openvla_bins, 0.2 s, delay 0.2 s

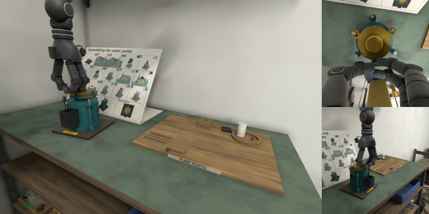R -327 -51 578, -5 95 30, 91 17 -38, 0, tips 0 -13 159, 15 12 160, -15 6 157. Base. Camera 303, 4 -95 -30

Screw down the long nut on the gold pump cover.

127 127 130 125 189 148 0 128 126 129 128 130 129 128 128 128 128 128 128
